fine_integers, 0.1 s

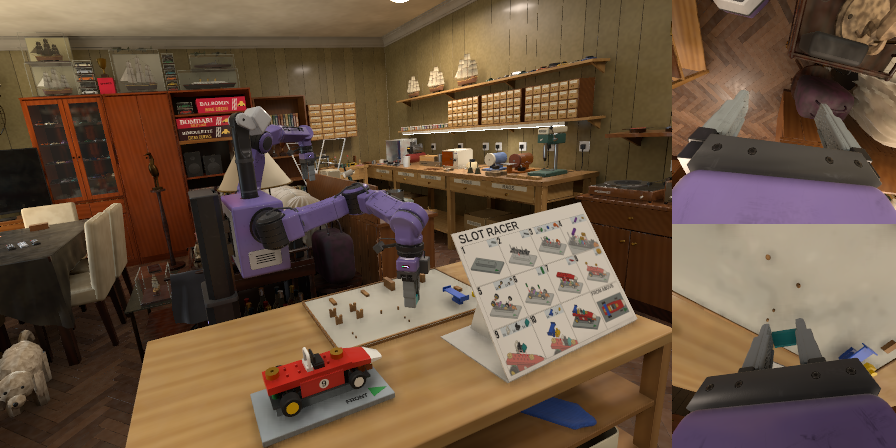R 325 -605 59, 0 0 -100, 74 67 0, 33. L 417 404 288, 0 0 -100, 0 100 0, 94. Base. Camera -164 -1340 492, 36 90 -24, 91 -39 -9
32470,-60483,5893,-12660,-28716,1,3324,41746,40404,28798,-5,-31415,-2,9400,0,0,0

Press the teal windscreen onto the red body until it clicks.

30535,-61568,6466,-15281,-27404,-7,2217,41748,40363,28797,-4,-31416,-3,9400,-22,3,3
